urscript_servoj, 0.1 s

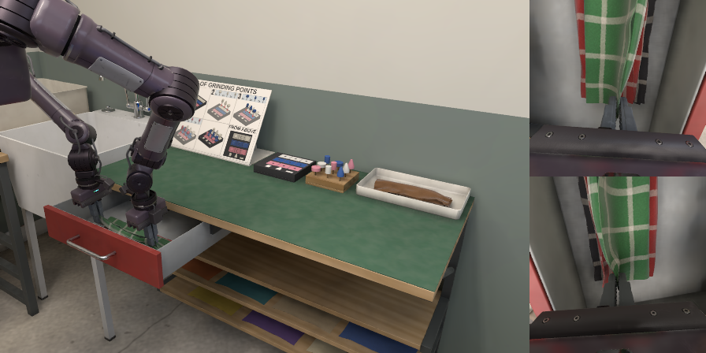R joints 56 27 -115 80 -39 -28 46, 388 -127 748, 12 1 -99, 99 3 12, 4. L joints 55 25 -114 80 -41 -30 52, 378 112 748, 12 0 -99, -99 -3 -12, 5. Torso joints 878. Base. Camera -328 -1004 1404, 76 52 -38, 57 -82 2
servoj([0.9830, 0.4748, -2.0011, 1.4008, -0.6845, -0.4920, 0.8015]) # right
rq_move(247) # right
servoj([0.9673, 0.4404, -1.9880, 1.4043, -0.7209, -0.5253, 0.9091]) # left
rq_move(243) # left
set_torso([0.878])
set_base([0.000, 0.000, 0.0000])

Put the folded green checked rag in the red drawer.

servoj([0.9835, 0.4756, -2.0006, 1.4017, -0.6860, -0.4912, 0.8018]) # right
rq_move(200) # right
servoj([0.9659, 0.4392, -1.9905, 1.4035, -0.7135, -0.5327, 0.9073]) # left
rq_move(199) # left
